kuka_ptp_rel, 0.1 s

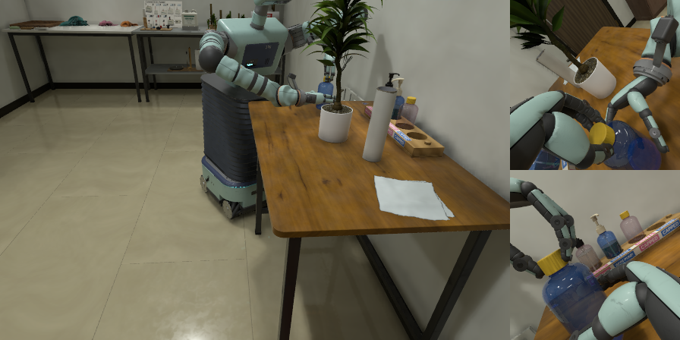R joints 103 56 -97 97 47 23 108, 584 37 804, -38 90 -21, 92 39 0, 81, tips 13 -8 104, 17 87 105, 4 85 105. L joints 129 62 -89 112 98 -68 76, 581 44 877, 0 -1 -100, -88 48 -1, 21, tips 13 -23 104, 21 -57 105, 6 -57 105. Torso joints 69. Base. Camera 1485 -898 1180, -72 49 -49, 55 84 2

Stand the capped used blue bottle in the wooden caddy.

R: PTP_REL {A1 1.08, A2 1.18, A3 -2.21, A4 -1.25, A5 -2.54, A6 3.28, A7 1.48}
R: GRIP(79.9)
L: PTP_REL {A1 0.42, A2 0.13, A3 0.20, A4 -0.23, A5 0.82, A6 -0.35, A7 -0.35}
L: GRIP(5.9)
